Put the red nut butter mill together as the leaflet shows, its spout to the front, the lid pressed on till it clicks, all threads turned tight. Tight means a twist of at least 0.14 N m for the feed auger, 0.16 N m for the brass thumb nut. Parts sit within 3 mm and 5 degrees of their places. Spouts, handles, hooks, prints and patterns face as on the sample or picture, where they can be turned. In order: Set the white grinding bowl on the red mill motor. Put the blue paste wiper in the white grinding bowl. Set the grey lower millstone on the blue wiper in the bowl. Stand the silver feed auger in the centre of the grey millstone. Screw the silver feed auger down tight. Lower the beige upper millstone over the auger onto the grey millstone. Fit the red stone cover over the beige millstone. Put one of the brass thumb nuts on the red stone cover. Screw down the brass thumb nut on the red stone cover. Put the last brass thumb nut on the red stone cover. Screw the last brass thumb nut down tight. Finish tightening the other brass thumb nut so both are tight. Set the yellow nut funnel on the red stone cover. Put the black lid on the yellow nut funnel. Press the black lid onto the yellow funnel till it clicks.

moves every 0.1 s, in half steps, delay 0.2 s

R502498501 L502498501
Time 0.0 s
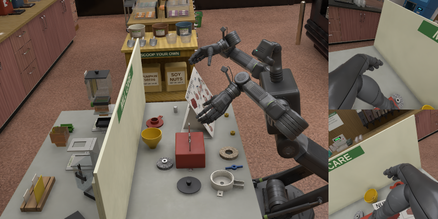C530 R539678677449551431420502560096t515488623i521606624m504606625r487607622l472604602e589694762 L533697582427562529535497594096t515512623i521394624m504394625r487393622l472396602e612685525

hold
Li501500500r500511501l500502501
Li502500500m501500500r500542494l502524507
Lm502500500r502564467l506554496
Lr503552448l507561468
Li501500500r502524456l504538454
Ll502512463
Lr500500495l500500483
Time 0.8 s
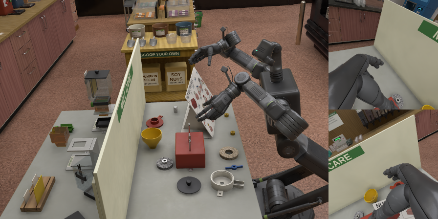C530 R539678677449551431420502560096t515488623i521606624m504606625r487607622l472604602e589694762 L533697582427562529535497594096t515512623i523394624m506394625r489457592l477449598e612685525

Lr500499495l501500494
R503494502 L503494502r500499496
R506484502e494500494 L503484502e514476504
R506472502e492494490 L506470502r500500499e523454505
R506460502499500502500e494484487 L506458502501500503500e529436507
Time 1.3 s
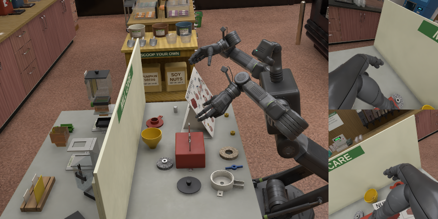C530 R539678677449551431420502560096t515488623i521606624m504606625r487607622l472604602e589694762 L533697582427562529535497594096t515512623i524395624m506394625r490460567l479461560e612685525

R506452502e500474488 L506450502e529430507
R503446502e500468486 L504444501e527426510
R502444501e500464486 L502442501e524426511
R501446503e502464487 L501446503e521428511
R501456503e504468491 L501456503e516436508
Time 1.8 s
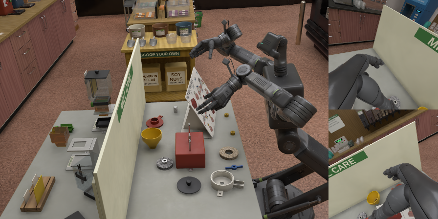C530 R541668677449551431420501560096t515488623i521606624m504606625r487607622l472604602e588689759 L534686582426561529535497594096t515512623i524395624m506394625r490460566l479461559e619670527

R501458503e504468493 L502456501e515438507
R499452502e504464491 L500452500e515436507
R499452502e504462491 L499450502e513434509
R499454502e503464492 L501452503e511436509
R501454503e503464492 L501456503e509440508
